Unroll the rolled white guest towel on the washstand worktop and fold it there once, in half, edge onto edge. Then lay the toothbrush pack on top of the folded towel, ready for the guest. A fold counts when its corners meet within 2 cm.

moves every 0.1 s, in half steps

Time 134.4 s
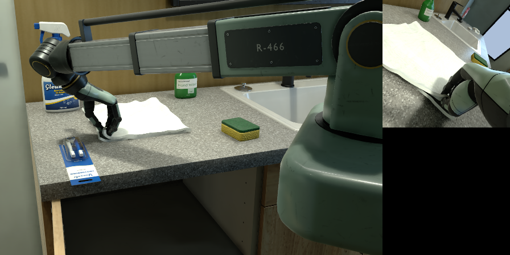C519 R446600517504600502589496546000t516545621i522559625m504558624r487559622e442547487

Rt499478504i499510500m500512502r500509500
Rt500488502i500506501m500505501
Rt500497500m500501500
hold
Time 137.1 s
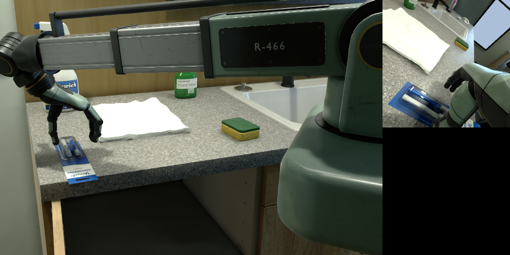C519 R435596488502600500593498537068t515505624i521588626m504588625r487589622e432541464

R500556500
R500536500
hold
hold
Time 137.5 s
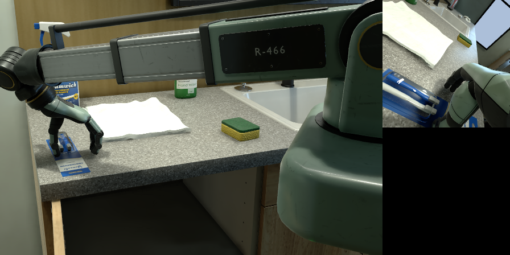C519 R435602488502600500593498537068t515505624i521588626m504588625r487589622e432547464

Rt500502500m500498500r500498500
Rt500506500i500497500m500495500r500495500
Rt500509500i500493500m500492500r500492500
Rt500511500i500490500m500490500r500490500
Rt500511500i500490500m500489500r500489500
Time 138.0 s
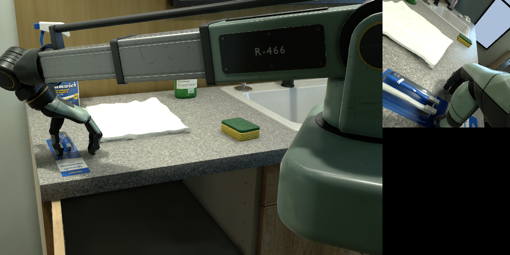C519 R435602488501600500593499537053t515513624i521582626m504580625r487581622e432547464

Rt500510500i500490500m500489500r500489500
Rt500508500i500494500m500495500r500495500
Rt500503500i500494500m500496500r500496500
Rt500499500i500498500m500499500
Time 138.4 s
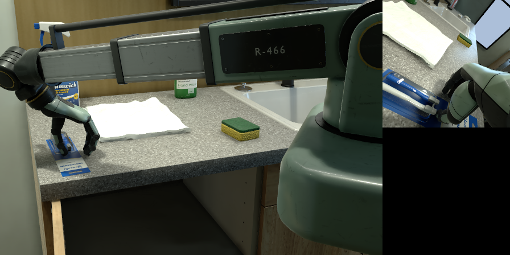C519 R435602488501600500593499537034t515523625i521572626m504571625r487571622e432547464

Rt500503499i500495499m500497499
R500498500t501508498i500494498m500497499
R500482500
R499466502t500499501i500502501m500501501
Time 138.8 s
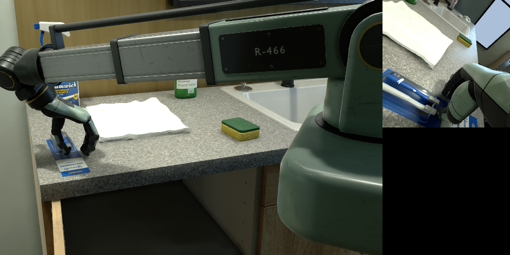C519 R435602488501600500593499537023t516529623i521565624m504567625r487570622e432547464

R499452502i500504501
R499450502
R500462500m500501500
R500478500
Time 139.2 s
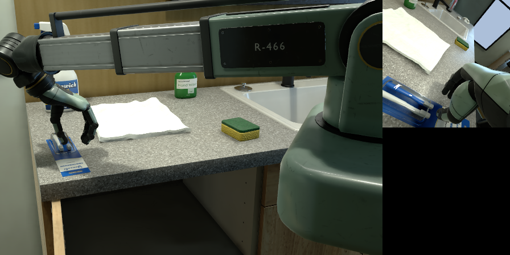C519 R435594488501600500593499537029t515524625i521569625m504569626r487570622e432541464

hold
hold
hold
R496500505t500499500i500501500m500501500r500502500
R491500510t500495500i500505500m500505500r500505500
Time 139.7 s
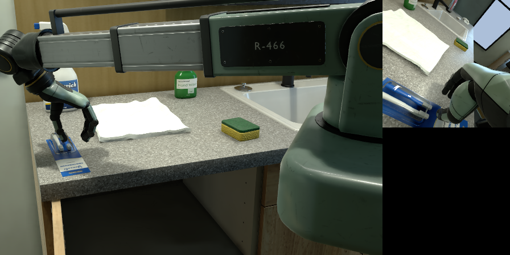C519 R435593488501600500593498537031t515524625i521570625m504570625r487571622e432540464

R485500514500498500500t500492500i500508500m500508500r500508500
R482500519t500490500i500510500m500510500r500510500
R478500523500496500500t500489500i500511500m500511500r500511500
R478502525500496500500t500488500i500511500m500511500r500511500
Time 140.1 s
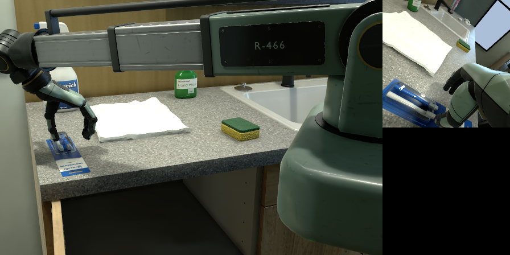C519 R432593491502600500593498538055t515512625i521582625m504582626r487583622e430540466

R475502526500494500500
R475502526500494500500
R476502524
R478502523500496500500
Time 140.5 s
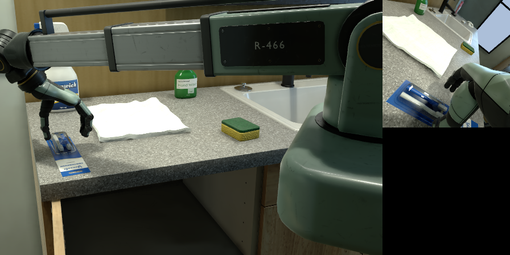C519 R428594495502600500591498540068t515505625i521588625m504588625r487588622e426541469

R482502519500496500500
R485500516
hold
hold
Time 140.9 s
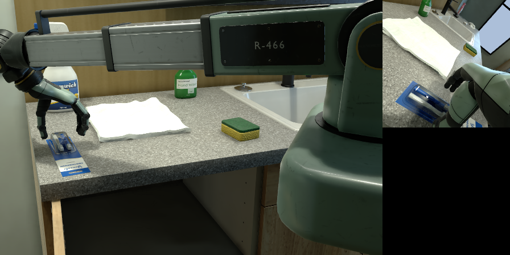C519 R425594497502600500591498542068t515505625i521588625m504588625r487588622e424541471

hold
R499500502
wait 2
R500514500
R500528500
R500542500
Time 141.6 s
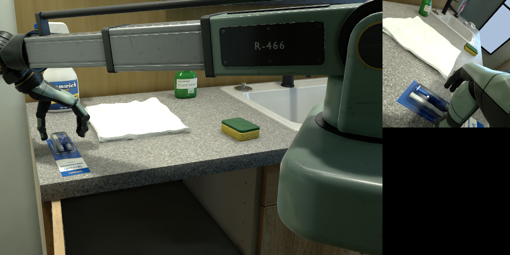C519 R425596497502600500591498542068t515505625i521588625m504588625r487588622e423543472

R500544500
R500532500
hold
hold
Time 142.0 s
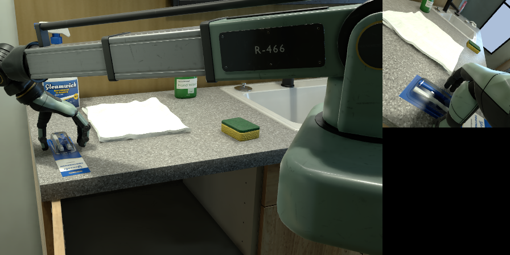C519 R425602497502600500591498542068t515505625i521588625m504588625r487588622e423548472

Rt500501500i500498500m500498500r500498500
Rt500504500i500494500m500495500r500495500
Rt500508500i500491500m500491500r500492500
Rt500510500i500489500m500490500r500490500
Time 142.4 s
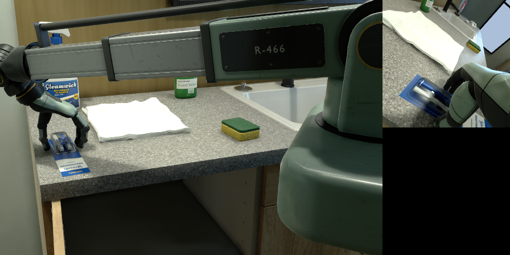C519 R425602497502600500591498542059t515509625i521582625m504583626r487584622e423548471

Rt500510500i500489500m500489500r500489500
Rt500510500i500493500r500489500
Rt500509500i500495500m500495500r500495500
Rt500500499i500499500m500499500
Rt500504499i500497499m500499499r500498499
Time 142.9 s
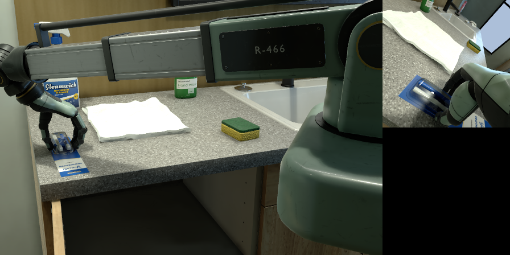C519 R425602497502600500591498542041t515517625i521573625m504573626r487573622e423548471

Rt500507498i499496499m500498499
R499498502r500499500
R499482502t500509499i500495500m500497500
R499466502
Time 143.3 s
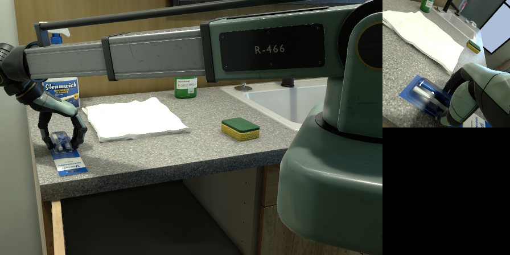C519 R425601497502600500591498542039t515518624i521572625m504572625r487572622e423547472

R500450500i500494499m500496499
R500448500r500498499
R500460500m500497499
hold
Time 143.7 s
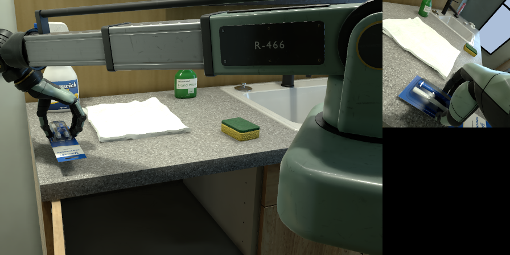C519 R425594497502600500591498542039t515517624i521571625m504572625r487571621e423541471

hold
Rr501500500
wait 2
R512488522
R524476545
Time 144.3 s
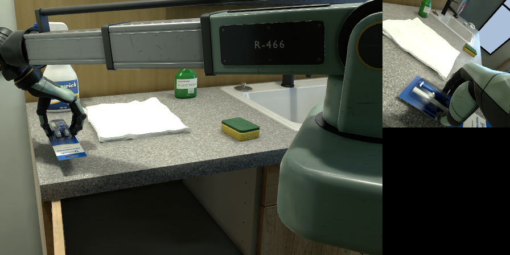C519 R425593498502600500591498542039t515517624i521571625m504572625r488572621e423540472

R541468579
R552470604500502500500
R562480621
R566492629500504500500
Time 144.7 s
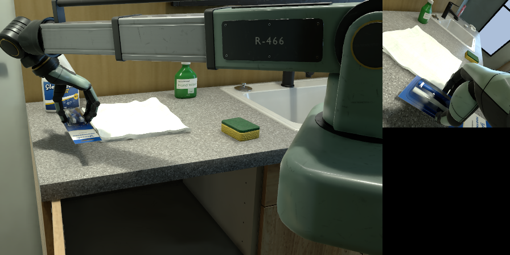C519 R433589512502600500591498541039t515517624i521571625m504572625r488572621e430536485

R567500631
R567504631502504501500
R567504631
R567504631
